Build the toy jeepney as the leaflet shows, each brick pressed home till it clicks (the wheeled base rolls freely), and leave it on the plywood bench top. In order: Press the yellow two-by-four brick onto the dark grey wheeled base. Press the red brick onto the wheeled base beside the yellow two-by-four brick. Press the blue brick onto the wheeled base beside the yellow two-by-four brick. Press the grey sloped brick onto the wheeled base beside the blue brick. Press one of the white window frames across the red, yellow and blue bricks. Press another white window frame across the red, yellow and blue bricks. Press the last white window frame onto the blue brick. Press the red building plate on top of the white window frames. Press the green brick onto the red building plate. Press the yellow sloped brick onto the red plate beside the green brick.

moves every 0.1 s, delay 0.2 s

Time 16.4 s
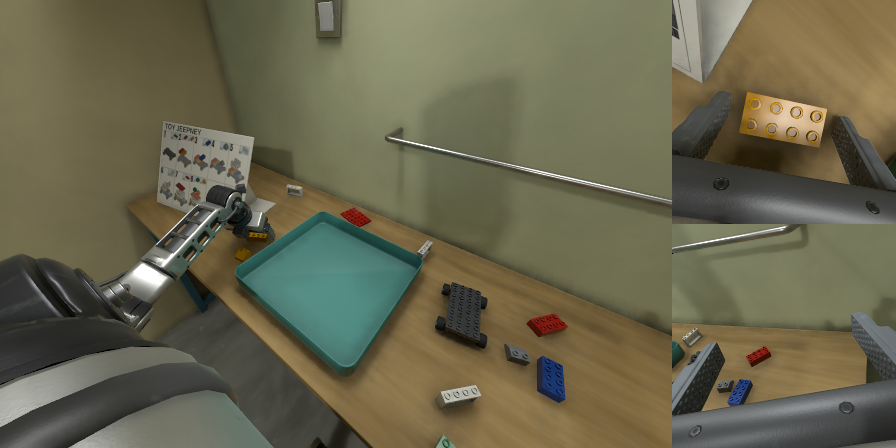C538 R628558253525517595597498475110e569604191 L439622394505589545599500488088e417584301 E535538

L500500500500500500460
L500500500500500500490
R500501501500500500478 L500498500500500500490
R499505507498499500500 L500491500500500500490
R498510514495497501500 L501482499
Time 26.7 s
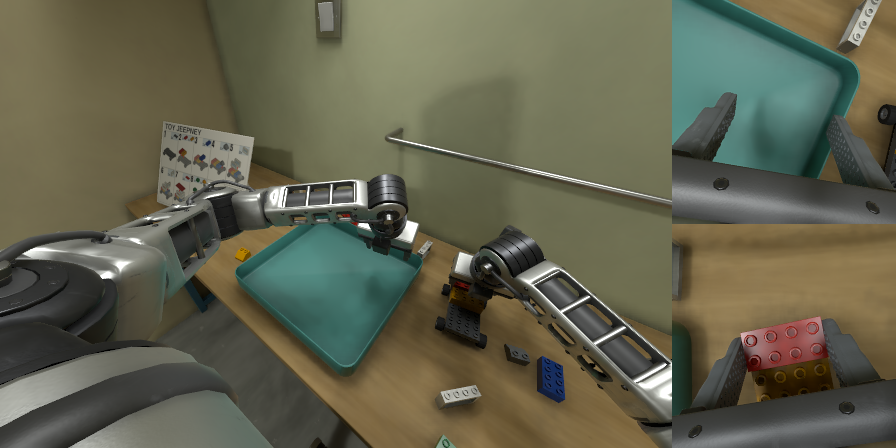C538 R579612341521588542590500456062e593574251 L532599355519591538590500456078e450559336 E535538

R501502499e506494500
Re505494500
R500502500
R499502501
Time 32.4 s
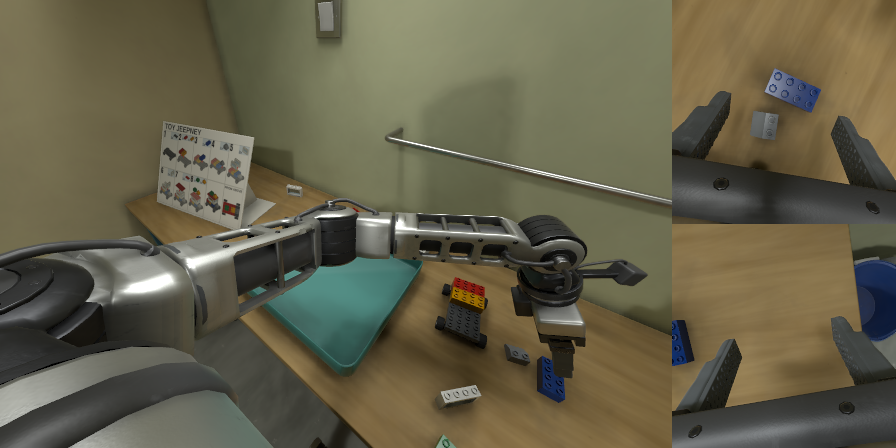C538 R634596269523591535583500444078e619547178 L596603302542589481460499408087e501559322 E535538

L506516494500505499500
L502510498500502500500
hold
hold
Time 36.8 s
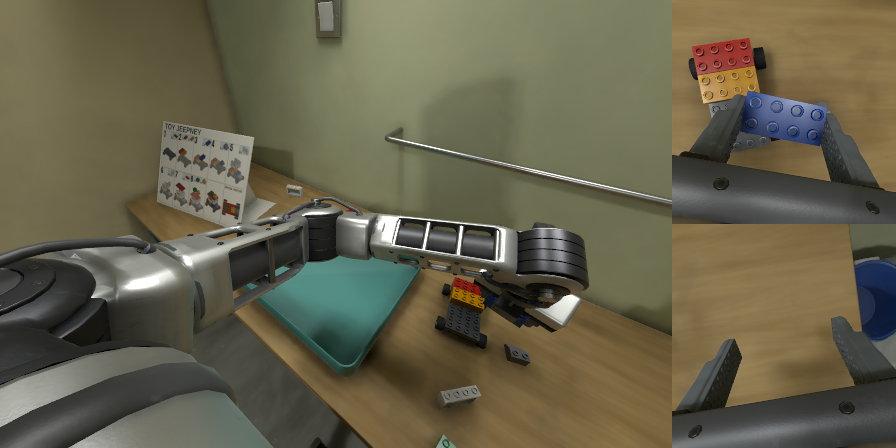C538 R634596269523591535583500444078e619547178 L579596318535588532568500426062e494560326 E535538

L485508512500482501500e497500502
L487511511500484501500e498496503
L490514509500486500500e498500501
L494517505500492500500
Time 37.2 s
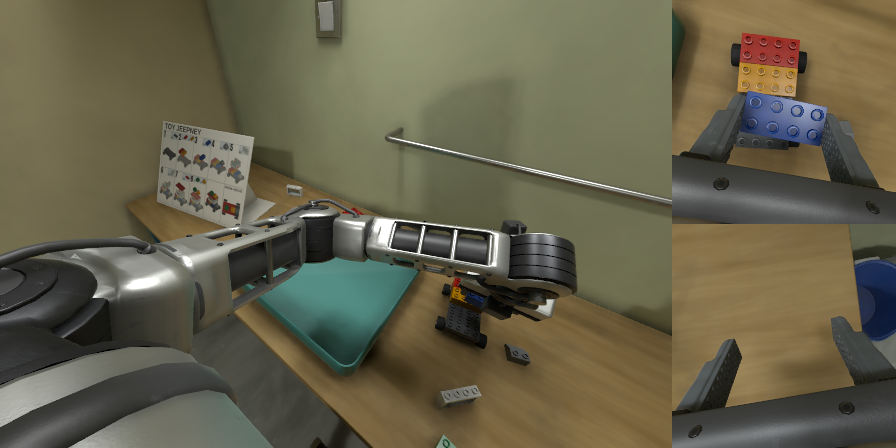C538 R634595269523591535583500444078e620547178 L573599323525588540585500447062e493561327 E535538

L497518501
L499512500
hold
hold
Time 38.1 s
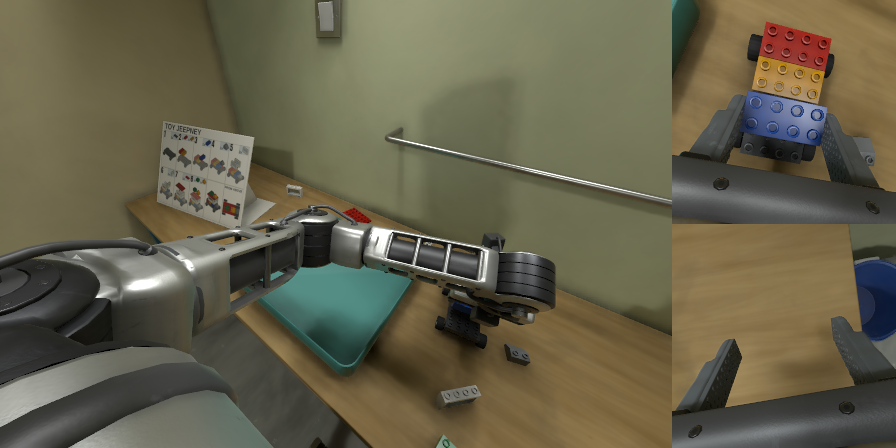C538 R634596269523591535583500444078e619547178 L571607325521588542590500456062e492563326 E535538

L500508502
L501504502
L501503501
L501503500
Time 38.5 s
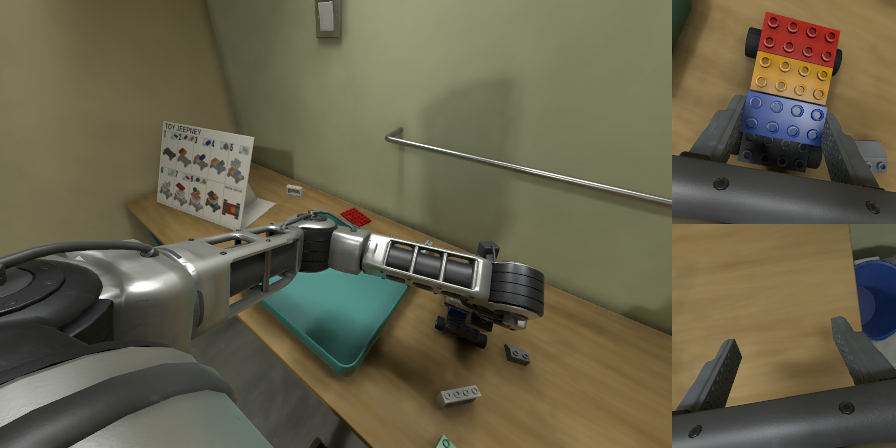C538 R634596269523591535583500444078e619547178 L571612326521588542589500455062e491565326 E535538

hold
hold
L499502500
hold
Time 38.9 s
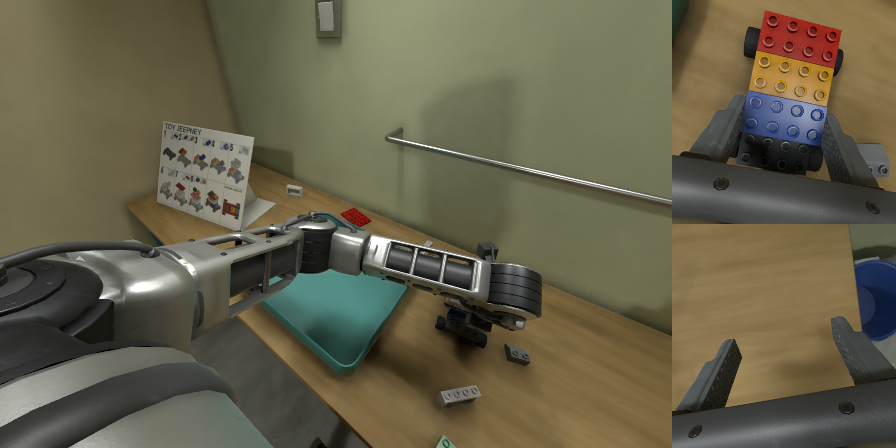C538 R634595269523591535583500444078e620547178 L571613326521588542589500455062e491565325 E535538

L499505500499500500500
L500509500
L499513500498500501500
L499517499497500502500
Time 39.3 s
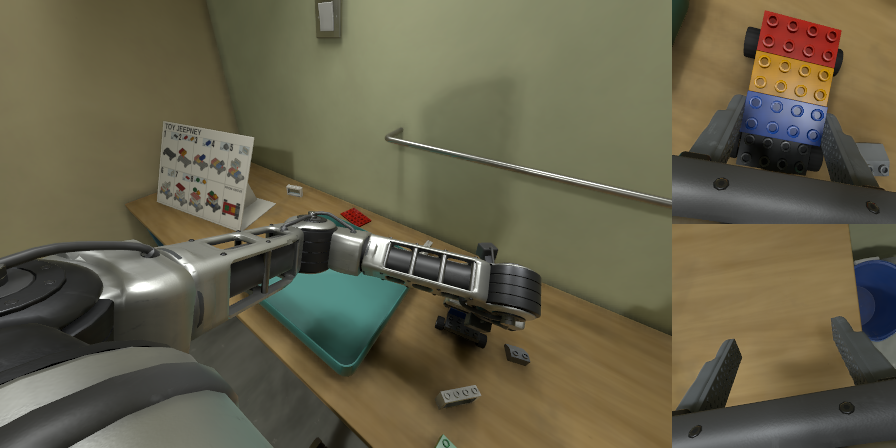C538 R634595269523591535583500444078e620547178 L571613326521588542589500455062e491565326 E535538

L499522498
L499523498497500502500
L498524498
hold
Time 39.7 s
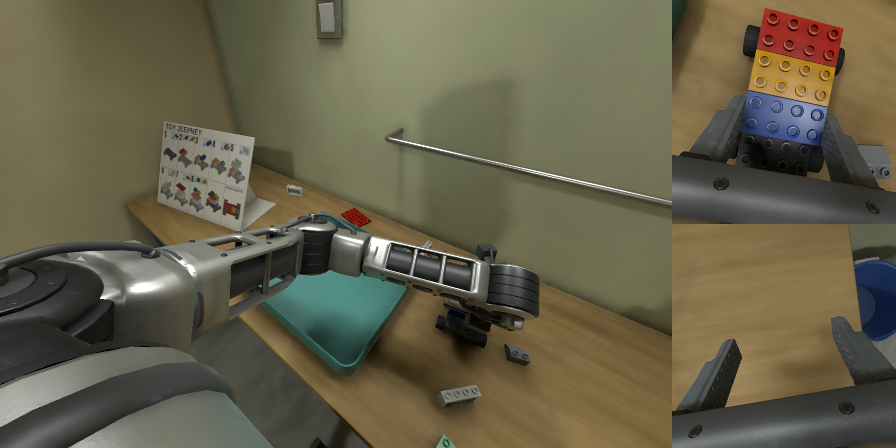C538 R634595270524591535583500444078e620547178 L572614327521588542589500455062e492566325 E535538

hold
hold
hold
L499517499498500501500
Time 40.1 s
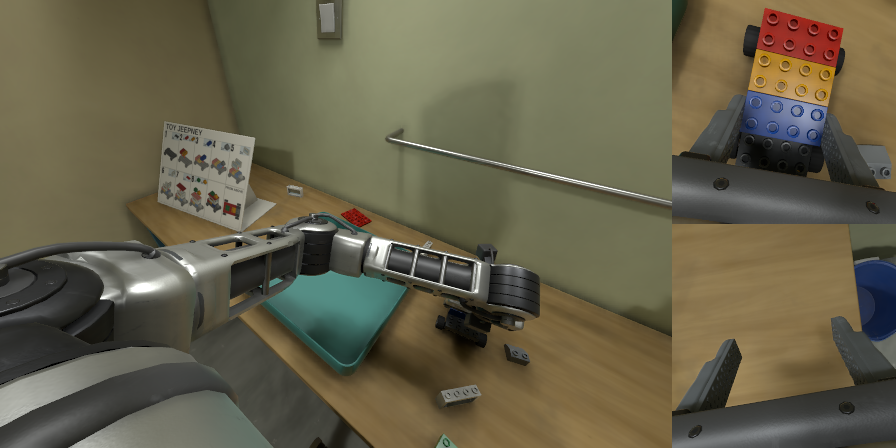C538 R634595270524590535583500444078e620547179 L572614327521588542589500455062e492566326 E535538

L499510499499500500500
L499505500
L500502500
L500499500
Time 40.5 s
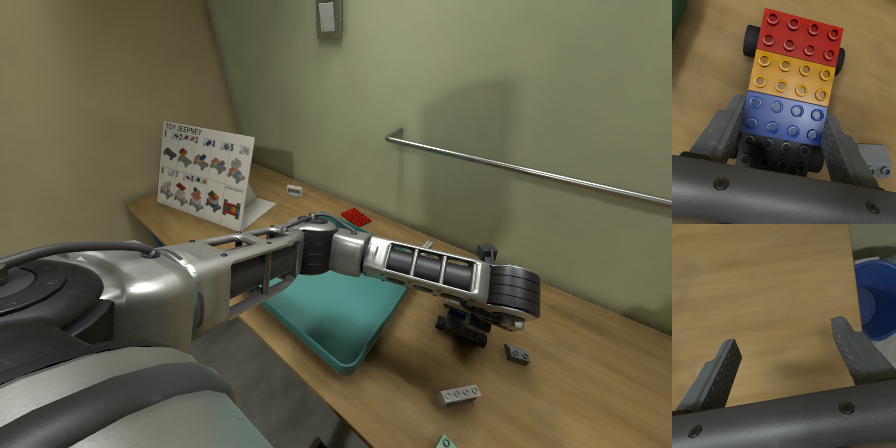C538 R634595269523591535583500444078e620547178 L571614326521588542589500455062e492566325 E535538

L500498500
L500499500500500500500
L500501500501500500516
L500501500
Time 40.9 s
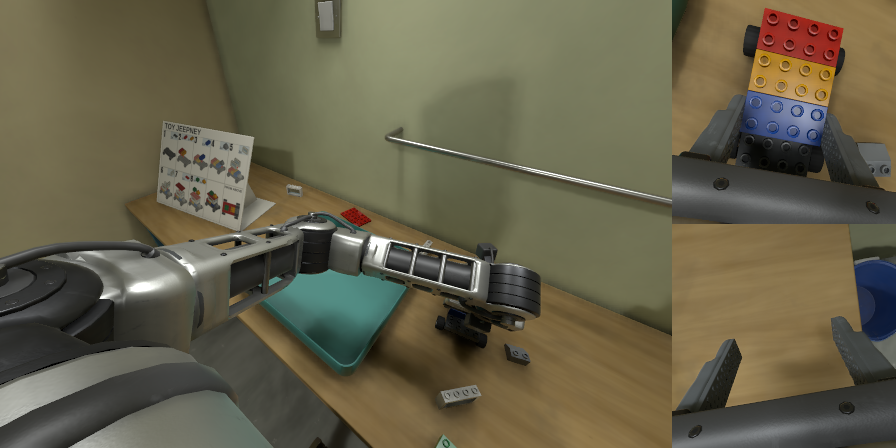C538 R634595269523591535583500444078e619547178 L571613326521589542589500455062e491565325 E535538

hold
hold
R499501500500499500477 L500499500
R497501503500494500500 L500491500
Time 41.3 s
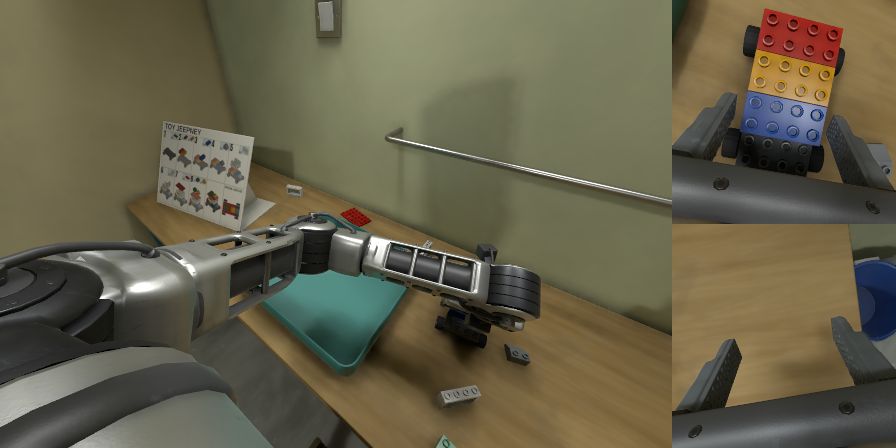C538 R634595269523591535583500444078e619547178 L571614326521588542589500455078e491566325 E535538

R494502506500489500500 L500482501
R492502508499484500500 L499472508500501500500
R491502509499482500500 L498467517500502500461
R491502509499481500500 L497479532500504500500
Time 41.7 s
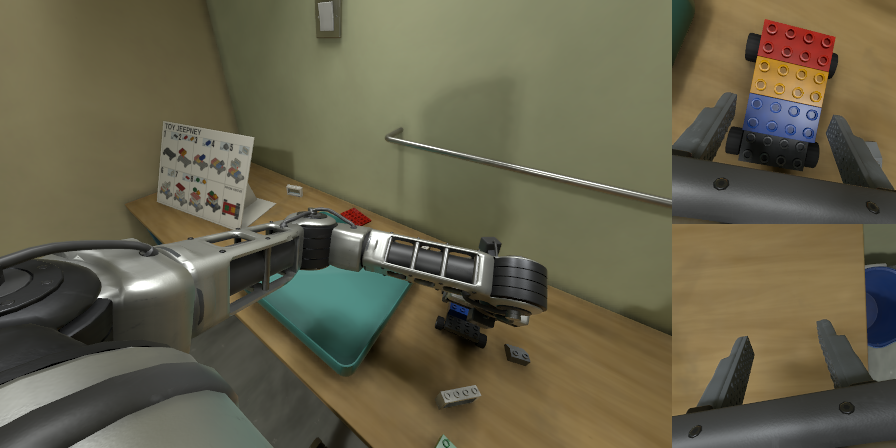C538 R632596271519591537589500454055e619547178 L571608326521588542589500455078e491564326 E535538

R491503509499481499500 L496496546500506500500
R491503509500481499500 L495504552500508499500
R490502509500481500500 L494505552500508499500
R490502508499482500500 L494504553501507500500
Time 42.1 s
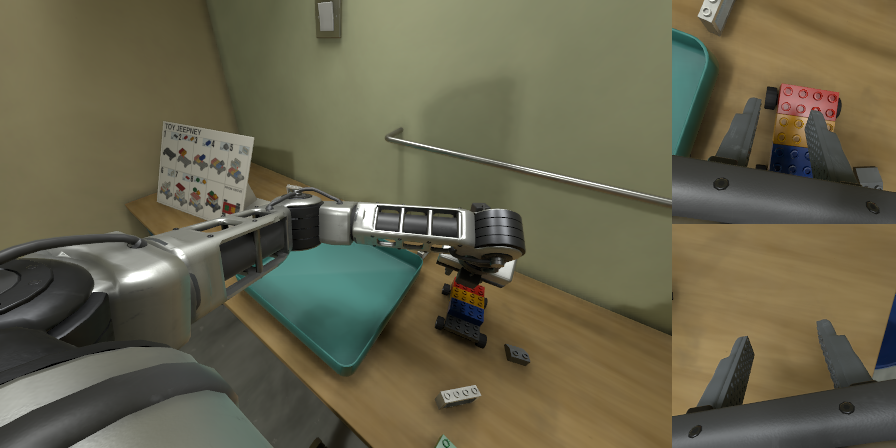C538 R628597275509591540598499482055e620549180 L569601342524588541586500448039e486558331 E535538

R491503508499482500500 L495504553501507500500
R491503508499481500500 L495504550501507499500
R491503508499481500500 L495505545501507499500
R491502508499481500500 L496509531
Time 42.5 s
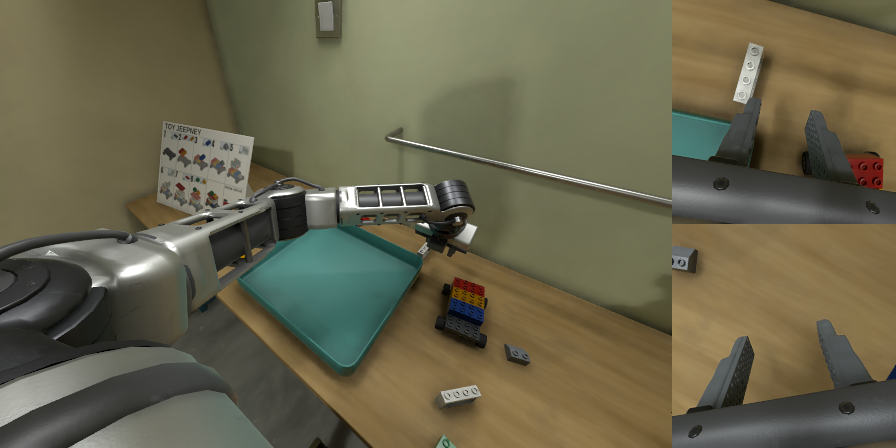C538 R624598278498592540600499510055e620552184 L567603365529588538579500439039e480556334 E535538

R490503507499481500500 L498512516500502500500
R491503507499481499500 L500509505
R491502508499482499500
R491502508499482500500
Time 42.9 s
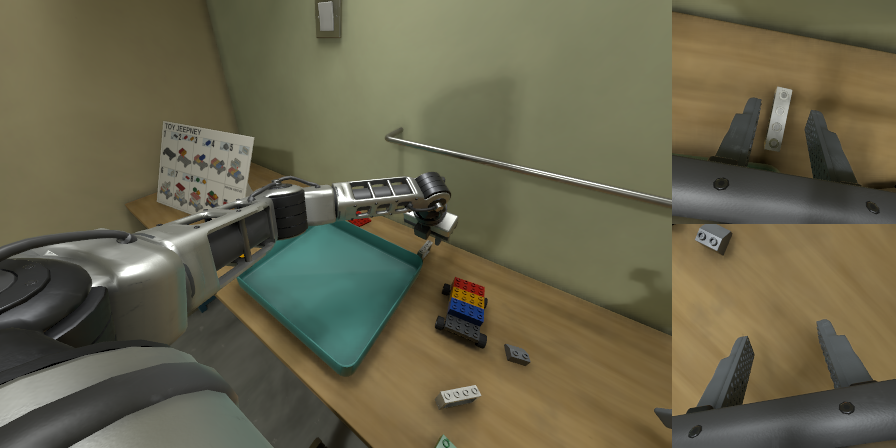C538 R619599282487592536593499538055e621555189 L565607376531588536576500435039e479556335 E535538

R491502507499481500500
R491503506499481500500
R491503507500481500500
R491502507500482500500
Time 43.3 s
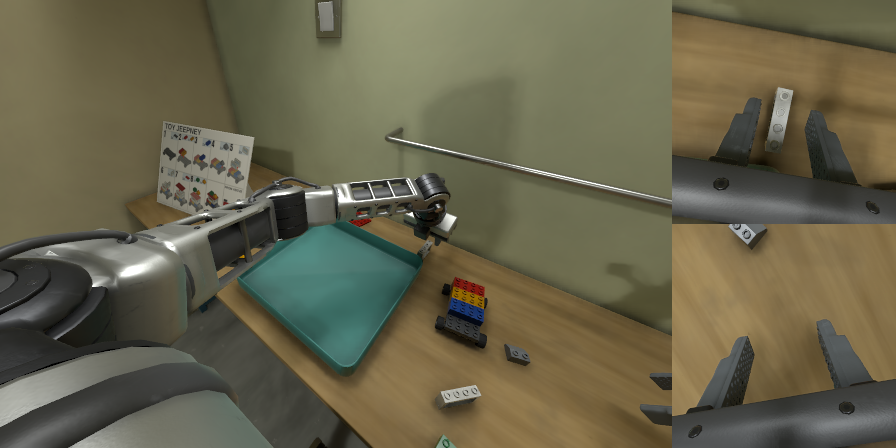C538 R615600285478593530578499562055e621557196 L565607376532588537576500435039e479556334 E535538

R492502507499482500500
R492502507499481500500
R492503507499481499500
R492503506500482499500
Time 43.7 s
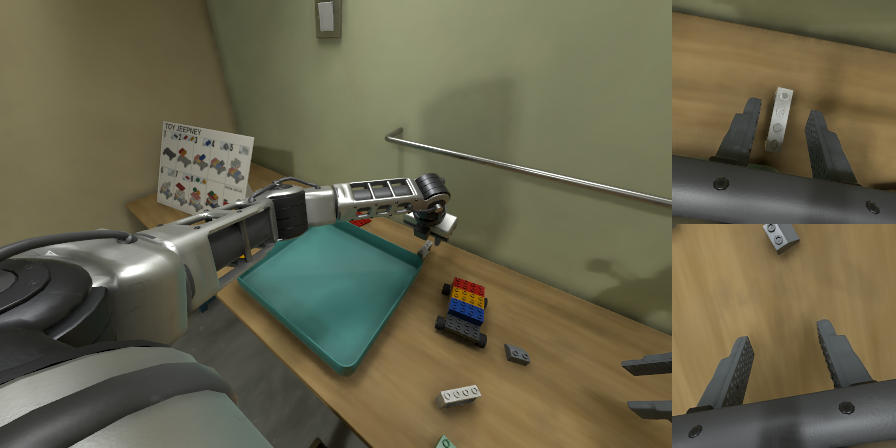C538 R612601288470593521558500582055e621559204 L565607376531588537576500435039e479556334 E535538

R492502506500482499500
R492502507500481499500
R492503507500481499500
R492503507500482499500
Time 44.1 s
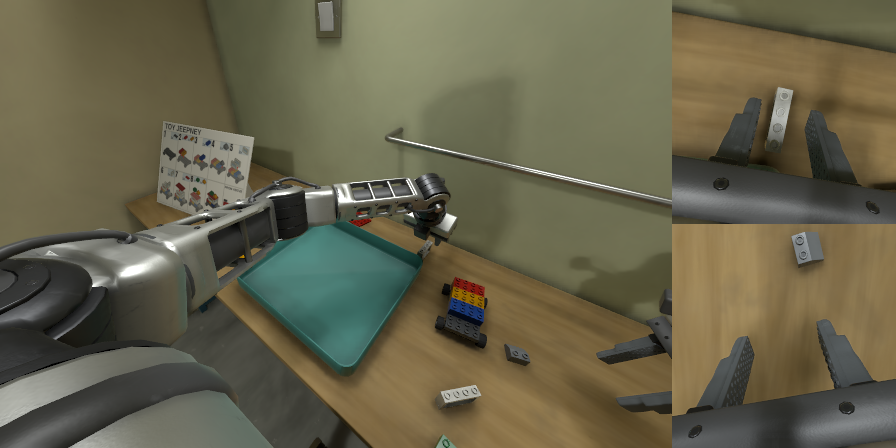C538 R608602290467594512532500595055e620560212 L565607376531588537576500435039e479556334 E535538

R493502507500482499500
R493502507501481499500
R492502506501481499500
R492502506500481499500
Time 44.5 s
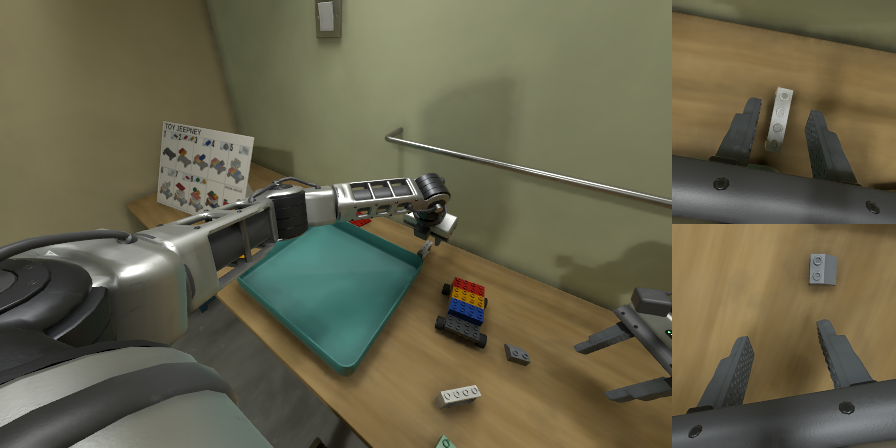C538 R605603294466594502505499600055e619560220 L565607376532588537576500435039e479556334 E535538

R493502507500482499500
R494503507500482499500
R493503507500481499500
R493502507500481499500
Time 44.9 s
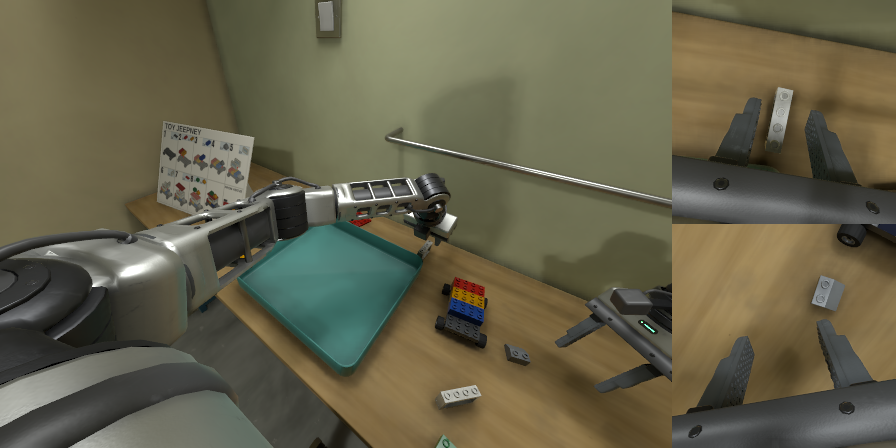C538 R602604296467594494479499598055e617560227 L565607376532588537576500435039e479556334 E535538

R493502507501482499500
R494503507501482499500
R494502507500481500500e495493516
R493502507500481500500e496489516
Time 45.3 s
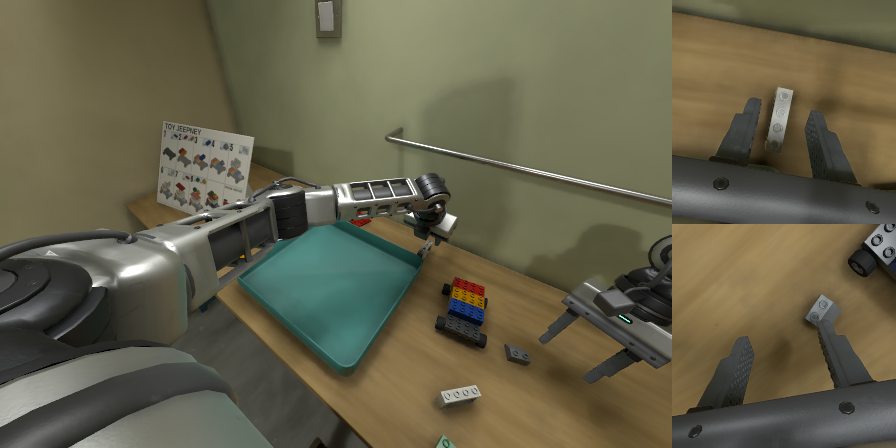C538 R598605299472595485450499586055e614559235 L565607376531588537576500435039e479556334 E535538

R494502507501481499500
R494502507501482499500
R494503507500482499500
R494503508500481499500
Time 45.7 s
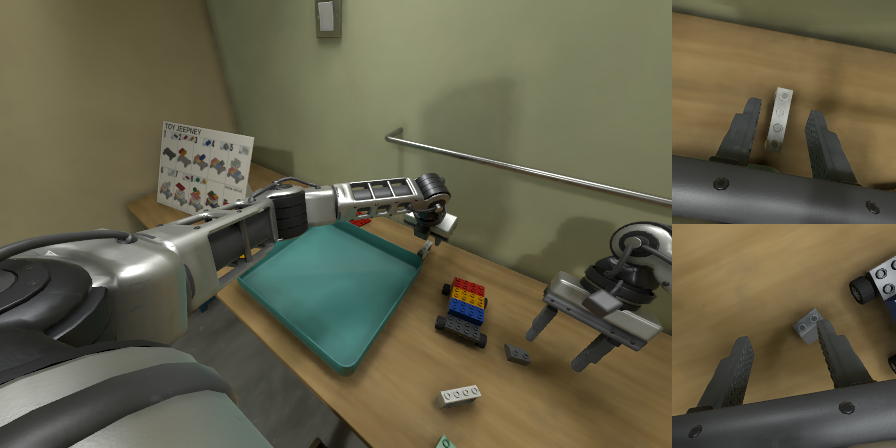C538 R596606302478595479427499568055e612556241 L565607376532588537576500435039e479556334 E535538

R494502508501481499500e494490514
R494502507501481499500e495489512
R496502506500483499500
R496507505500488499500
